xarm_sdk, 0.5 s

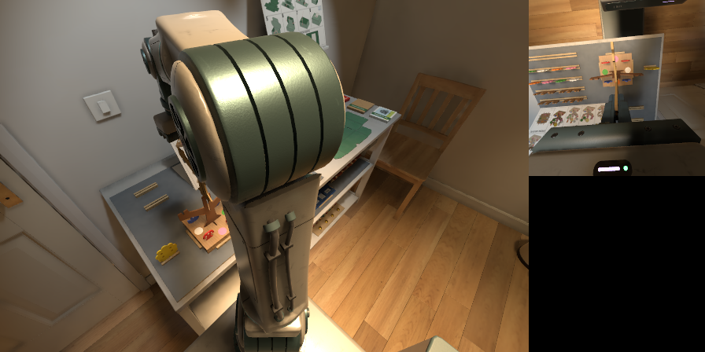R 424 -91 325, 0 0 -100, -1 100 0, 4. Base. Camera -18 93 684, 51 -50 -70, -70 -71 0
arm.set_servo_cartesian([423.9, -91.2, 325.4, 179.8, 0.0, -179.7])
arm.set_gripper_position(27)
base.move(0.0, 0.0, 0.0)

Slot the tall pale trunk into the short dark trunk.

arm.set_servo_cartesian([424.1, -92.0, 273.9, 179.8, 0.0, -179.6])
arm.set_gripper_position(0)
